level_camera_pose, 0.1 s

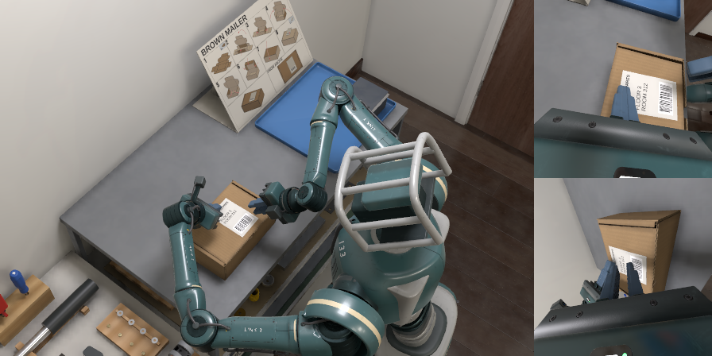R -5 1535 1040, -67 67 31, 59 74 -32, 14. L -115 1570 1059, 40 70 59, 81 2 -58, 0. Base. Camera 1666, 1 80 60, 100 -2 0
R499884510433567531559574468014 L471892515540570559581502442000 B500500500

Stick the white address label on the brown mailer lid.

R497887516440574529567567467014 L472894515540571558581501442000
